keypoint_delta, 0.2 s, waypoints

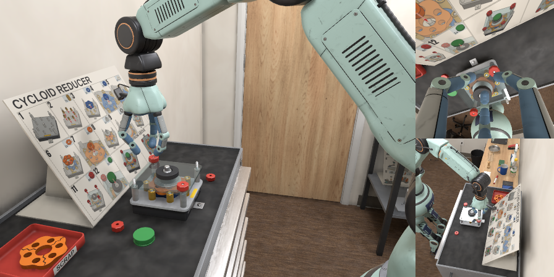R -139 297 687, 1 100 0, 92 -1 38, 38, tips 0 -27 146, 23 14 146, -24 14 147. Base. Camera 1380, 0 37 93, 100 0 0

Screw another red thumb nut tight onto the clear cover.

R480500440531500464469500536t500499500i500500500m500500500 B500500500
